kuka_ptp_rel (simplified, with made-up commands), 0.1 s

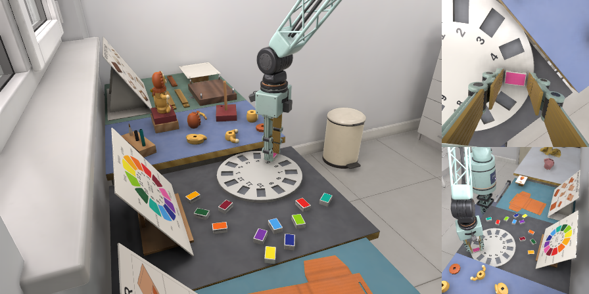R joints 66 55 86 0 39 -15, 395 -812 44, 0 0 -100, -77 -64 0, 49. Torso joints 158. Base. Camera 854 113 664, -24 -83 -50, -95 30 -6

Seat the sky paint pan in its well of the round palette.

PTP_REL {A1 -0.04, A2 -0.54, A3 0.19, A4 -0.01, A5 0.34, A6 -0.21}
GRIP(54.9)
